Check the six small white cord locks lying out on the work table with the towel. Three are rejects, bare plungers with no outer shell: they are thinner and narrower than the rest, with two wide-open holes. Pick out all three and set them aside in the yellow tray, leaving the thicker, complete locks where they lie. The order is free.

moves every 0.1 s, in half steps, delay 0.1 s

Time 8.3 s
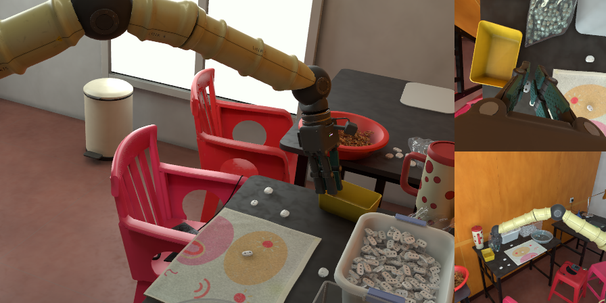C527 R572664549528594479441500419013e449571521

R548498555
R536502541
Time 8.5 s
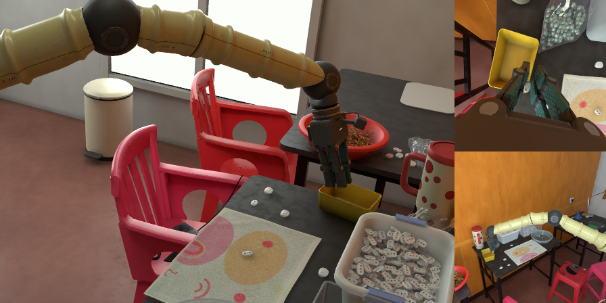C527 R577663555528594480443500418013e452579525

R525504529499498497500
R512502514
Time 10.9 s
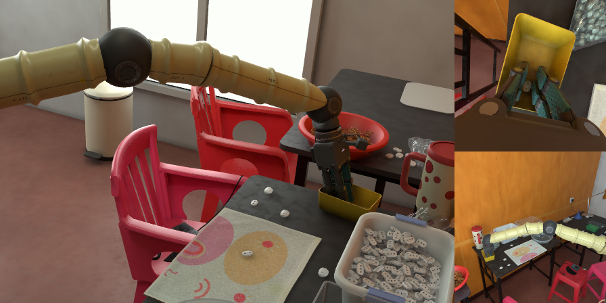C527 R581680561530593481446500416019e455593530

R498454499
R492432493500498500500
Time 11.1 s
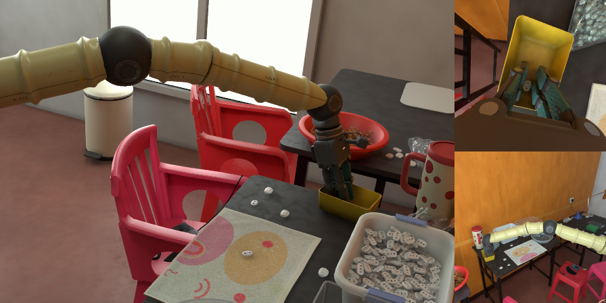C527 R581676561530593481445500416019e455591530

R485428486500494500500
R466448463500482500500
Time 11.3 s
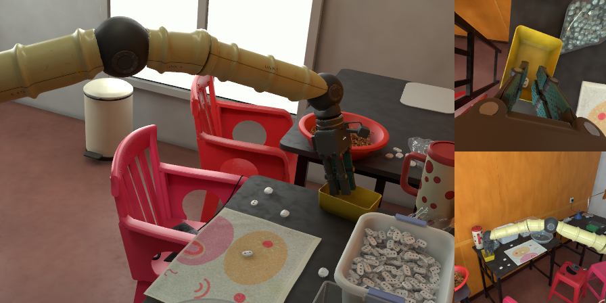C527 R579668559531593481447500415019e453584528

R446474442500472500526
R434488427499468502500
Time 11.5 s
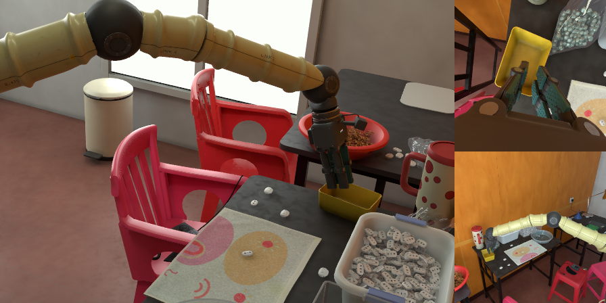C527 R574665553533593484456500410020e450571520

R432494431501466503500e469414397
R434500435501464503500
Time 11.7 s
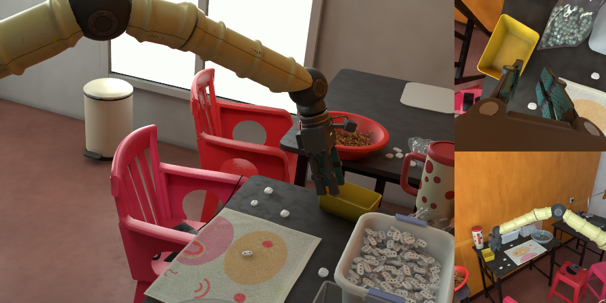C527 R566665546534593488468500405045e446561509

R435502433501464503500
R436504436501464503500
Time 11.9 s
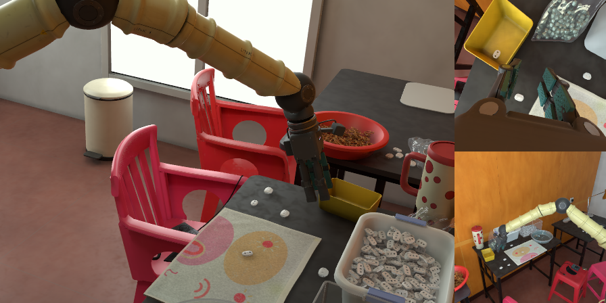C527 R559665538535593493481500402045e443555499

R438504437501464503500
R436508436501466503500
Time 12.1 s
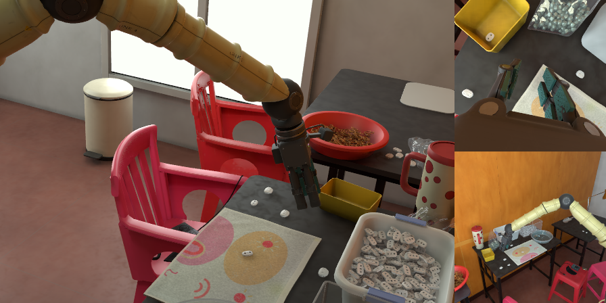C527 R553666532535593498495500400045e439551488

R436510436500466504500
R436512436500464504500
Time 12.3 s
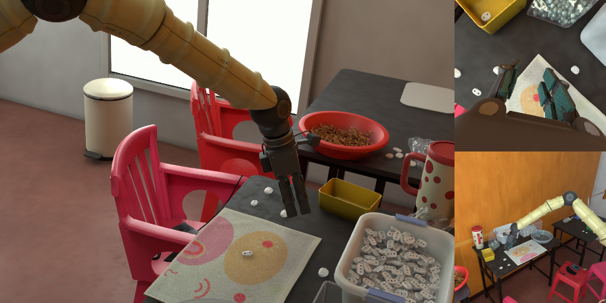C527 R546667525535594502507500400045e436548477

R434516432499464502500
R436520436500468500500
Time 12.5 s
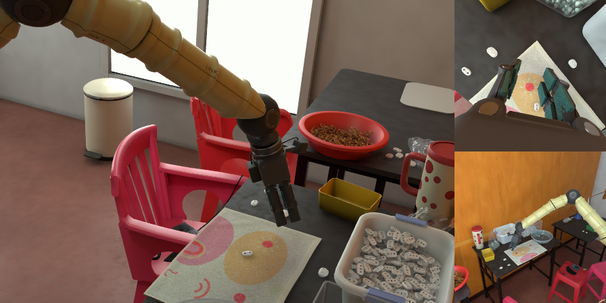C527 R538669518534594507521499402045e432548465

R444522445501474503500
R458520458501480503500
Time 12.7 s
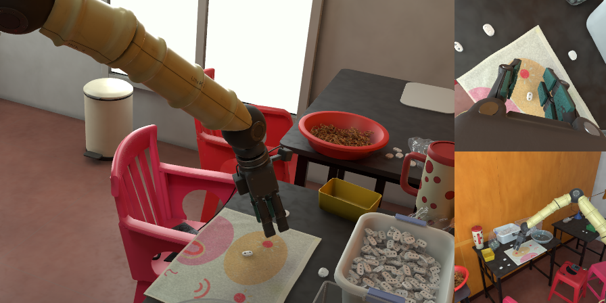C527 R532671512533594510531500405045e428549455

R473518472499486502500
R483512485499492502500
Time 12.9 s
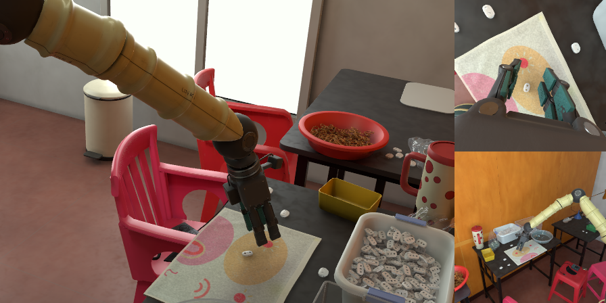C527 R529673508532594512536500407045e427550450

R494506494
R498502496
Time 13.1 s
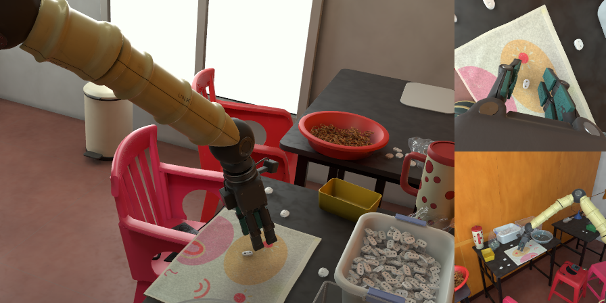C527 R528674507531594513538500407045e426551448

hold
hold
